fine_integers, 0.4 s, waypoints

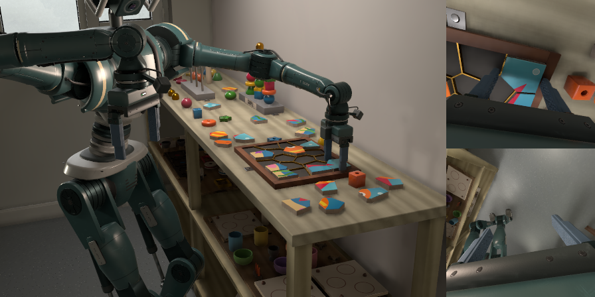R 357 -394 260, 0 0 -100, 0 -100 0, 110. L 608 235 33, 0 -1 -100, 70 -72 1, 78. Base. Camera 962 -1209 597, -42 84 -33, 90 44 -3
35718,-39366,26001,-31414,15,4,11000,60833,23503,3331,29049,11788,23,7790,0,0,0

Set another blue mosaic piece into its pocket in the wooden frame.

35715,-39366,26001,-31414,10,6,11000,59324,25969,7065,28646,12755,29,7790,-14,12,0
